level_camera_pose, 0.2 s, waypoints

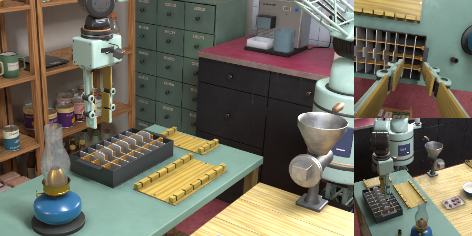R -214 556 1470, 0 100 0, -59 0 -81, 50. Camera 747, 1 35 94, 100 -3 0
R446639618500600500441500419050

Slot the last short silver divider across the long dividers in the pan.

done
